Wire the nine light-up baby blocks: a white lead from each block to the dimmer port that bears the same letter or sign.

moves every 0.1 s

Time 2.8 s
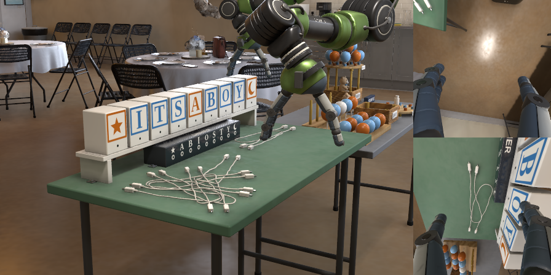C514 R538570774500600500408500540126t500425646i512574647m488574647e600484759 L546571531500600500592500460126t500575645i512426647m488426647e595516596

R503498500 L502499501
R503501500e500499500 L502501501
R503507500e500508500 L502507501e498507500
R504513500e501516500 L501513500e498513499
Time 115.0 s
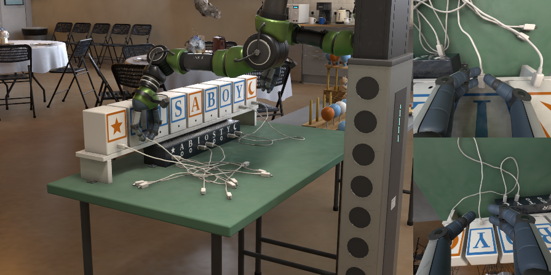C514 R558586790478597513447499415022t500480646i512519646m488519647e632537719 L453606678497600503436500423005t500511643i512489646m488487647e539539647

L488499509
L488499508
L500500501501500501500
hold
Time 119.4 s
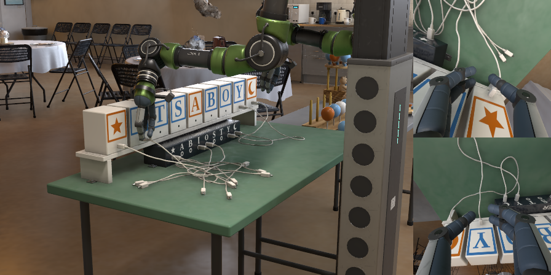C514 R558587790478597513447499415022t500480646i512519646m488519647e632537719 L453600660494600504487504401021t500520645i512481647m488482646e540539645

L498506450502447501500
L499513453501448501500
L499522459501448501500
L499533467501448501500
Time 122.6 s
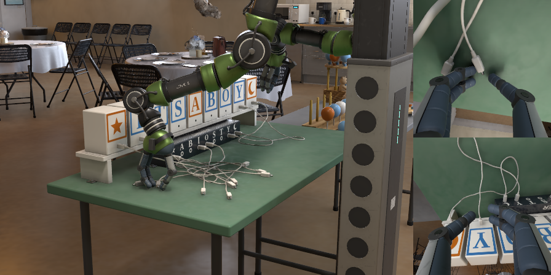C514 R558587790478597513447499415022t500480646i512519646m488519647e632537719 L464630637493600494589503454021t500520646i512481647m488482646e530538642

Lt500502500
hold
hold
hold
L502498503502496502500
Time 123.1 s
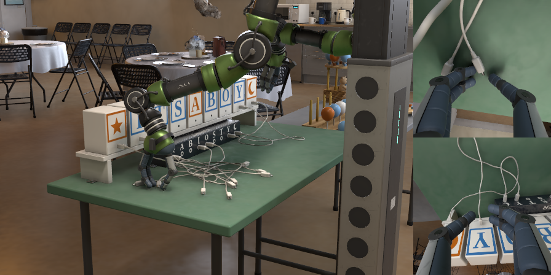C514 R558587790478597513447499415022t500480646i512519646m488519647e632537719 L464630637493600494588504453022t500520646i512481647m488482646e531538642

L502497506503491504500
L503496510503487505500
L503497514502485504500t500499500
L505498516501485501500
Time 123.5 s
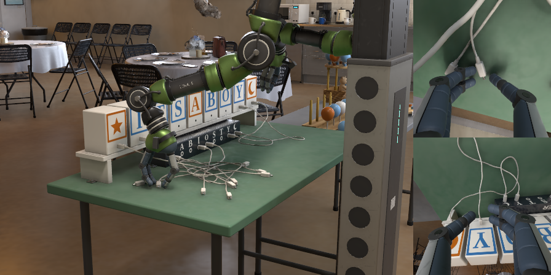C514 R558587790478597513447500415022t500480646i512519646m488519647e632537719 L464629640489599496593509466023t500521646i512481647m488482646e533538642

L506500516500486500500
L505502512500488498500
L505503508500490498500
L503502504500494498500
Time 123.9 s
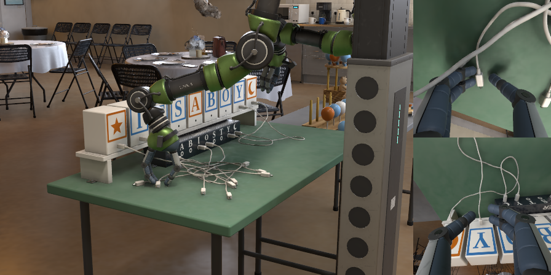C514 R558587790478597513447499415022t500480646i512519646m488519647e632537719 L466630645491599494598508480022t500520646i512481647m488482646e532538643

L502501502500497499500
L501501500
hold
hold
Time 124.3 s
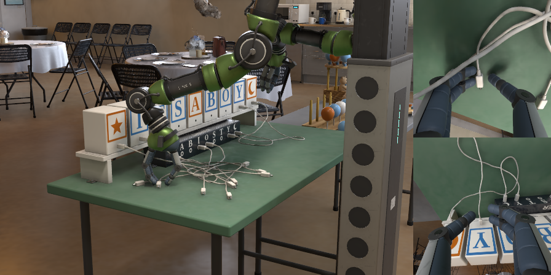C514 R558587790478597513447499415022t500480646i512519646m488519647e632537719 L466630645492599494598506483021t500519645i512481647m488482646e531538643

hold
Lt500495500i500505500m500504500
hold
Lt500495500i500506500m500504500
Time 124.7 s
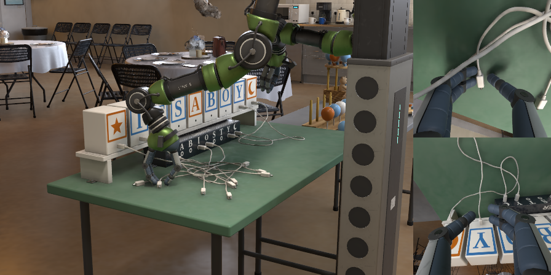C514 R558587790478597513447499415022t500480646i512519646m488519647e632537719 L466630645493600494598506483015t500516645i512484647m488484646e531538643

Lt500495500i500506500m500504500
Lt500495500i500506500m500504500
Lt500495500i500506500m500504500
Lt500497499i500503499m500502500
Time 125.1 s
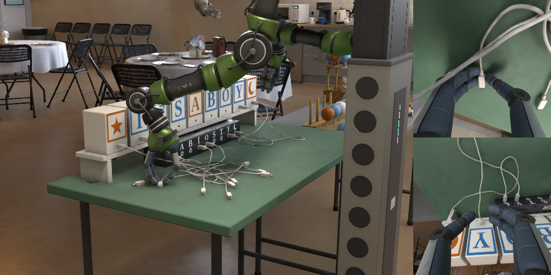C514 R558587790478597513447499415022t500480646i512519646m488519647e632537719 L466630646492600494598506483008t500513646i512489648m488487647e531538643

Lt500491496i500509496m500507497
Lt500484493i500513494m500512495
Lt500483492i500515494m500514495
hold
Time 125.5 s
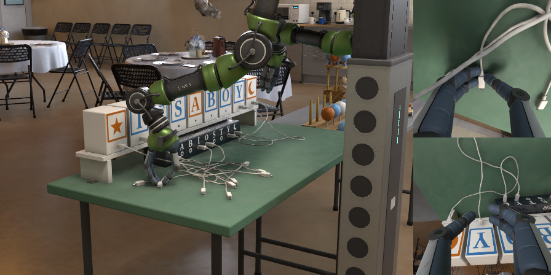C514 R558587790478597513447499415022t500480646i512519646m488519647e632537719 L466630645492600494598506483005t500511645i512490647m488487647e531538643

Lm500513495
L503497498
L507492495500502501500
L512484492501508501500
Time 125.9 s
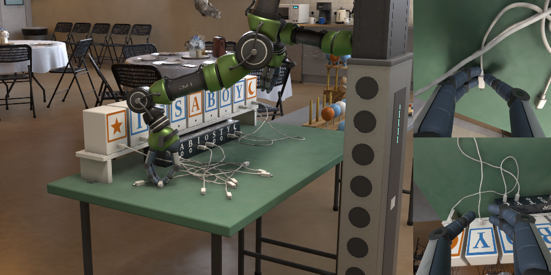C514 R558587790478597513447499415022t500480646i512519646m488519647e632537719 L467629645492599494598507483005t500511645i512490647m488487647e533538642

L518476489503518503500
L521472487504525503500
L522471487504527503500
L517477490503522503500
